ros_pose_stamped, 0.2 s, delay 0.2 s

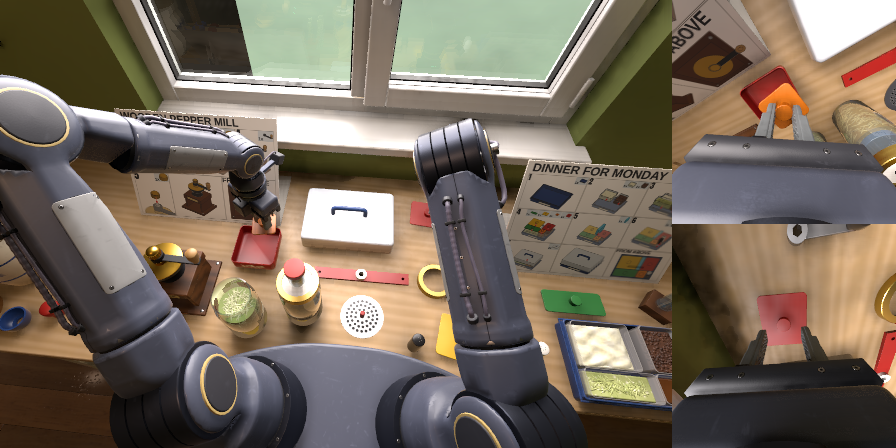R 606 -219 72, 0 0 -100, -99 10 0, 48. L 460 222 140, 0 0 -100, -58 -81 0, 23. Base. Head 5 57. Camera 44 7 798, 54 5 -84, 9 -100 0
right_pose: {position: {x: 0.6060, y: -0.2192, z: 0.0716}, orientation: {x: 0.669, y: -0.743, z: 0.002, w: 0.001}}
right_gripper: {position: 0.0483}
left_pose: {position: {x: 0.4603, y: 0.2223, z: 0.1399}, orientation: {x: -0.952, y: 0.306, z: -0.001, w: 0.001}}
left_gripper: {position: 0.0232}
base: {forward: 0.0000, left: 0.0000, turn_left: 0.000}
head: {pan: 0.086, tilt: 0.996}

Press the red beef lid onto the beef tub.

right_pose: {position: {x: 0.6061, y: -0.2197, z: 0.0717}, orientation: {x: 0.670, y: -0.743, z: 0.003, w: 0.001}}
left_pose: {position: {x: 0.4284, y: 0.1278, z: 0.1497}, orientation: {x: -0.942, y: 0.336, z: 0.002, w: -0.002}}
left_gripper: {position: 0.0001}
base: {forward: 0.0001, left: 0.0000, turn_left: 0.000}
head: {pan: 0.089, tilt: 0.995}
